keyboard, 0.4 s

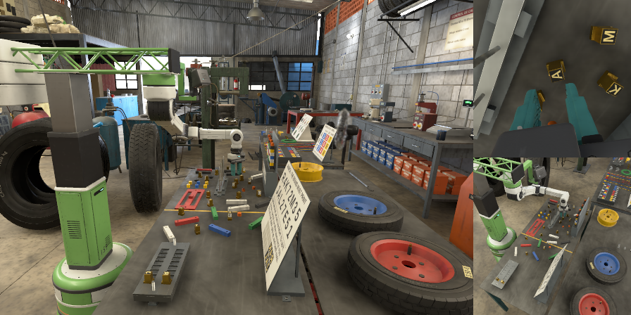R 2 511 1602, 0 100 0, 82 0 57, 32. Base. Camera 588, 0 25 97, 100 -1 0

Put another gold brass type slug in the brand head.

> f8 w8 q4
